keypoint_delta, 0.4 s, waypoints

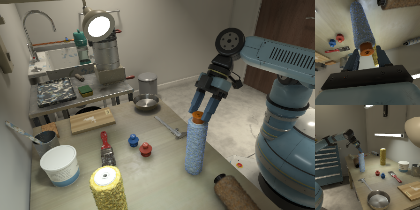R 123 349 503, -41 84 -35, 49 -12 -86, 50. Camera 605, -1 53 85, 100 2 0

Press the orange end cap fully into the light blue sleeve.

R500481485487492522488510521
